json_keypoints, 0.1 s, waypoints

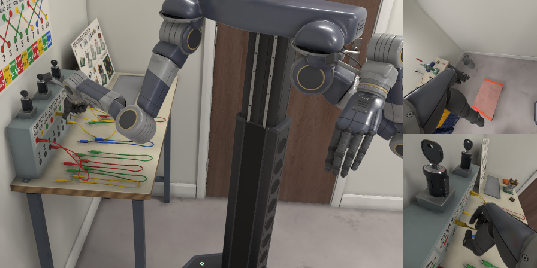R 202 -637 129, 20 -33 -92, -85 -52 0, 6, tips 18 32 106, 18 62 108, 7 44 74, -10 40 66, -21 39 60. L 266 367 406, 0 0 -100, -100 0 0, 96, tips 15 12 123, 21 -106 124, 4 -106 125, -13 -107 122, -28 -104 102. Base. Camera 1074 550 885, -72 -48 -50, -58 81 5
{"right": {"points": [177.8, -597.7, 240.2, 213.0, -630.4, 129.5, 190.9, -643.9, 129.5], "thumb": [17.7, 31.8, 106.4], "index": [18.2, 62.0, 107.6], "middle": [6.7, 43.5, 73.7], "ring": [-9.8, 40.3, 66.3], "little": [-21.5, 39.1, 59.6]}, "left": {"points": [265.9, 366.8, 525.6, 207.7, 366.7, 405.8, 323.7, 366.7, 405.5], "thumb": [15.0, 12.0, 123.1], "index": [21.1, -105.7, 124.2], "middle": [4.0, -106.2, 125.3], "ring": [-12.6, -106.9, 121.5], "little": [-28.2, -104.4, 102.2]}, "base": [0.0, 0.0, 0.000]}

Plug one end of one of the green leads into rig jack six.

{"right": {"points": [173.3, -591.5, 246.1, 209.6, -624.8, 135.9, 187.2, -638.5, 135.8], "thumb": [17.7, 32.2, 106.1], "index": [18.0, 62.7, 107.4], "middle": [6.6, 43.6, 73.8], "ring": [-9.8, 40.3, 66.5], "little": [-20.9, 39.4, 58.9]}, "left": {"points": [265.9, 366.6, 525.7, 207.8, 366.5, 405.8, 323.8, 366.4, 405.7]}, "base": [0.0, -0.2, 0.000]}
